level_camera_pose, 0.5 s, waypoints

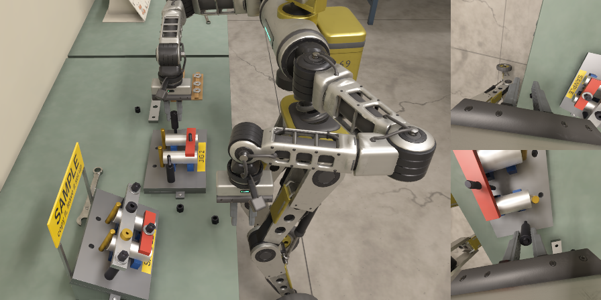R -152 828 1129, 0 100 1, -100 0 -1, 21. L 39 752 658, 0 100 0, -100 0 -2, 26. Base. Camera 924, 0 65 76, 100 0 0
R462707532500600501400500499021 L510688414500600500400500498026 B500500500

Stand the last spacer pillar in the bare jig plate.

R462715532500600501400500499000 L510688415
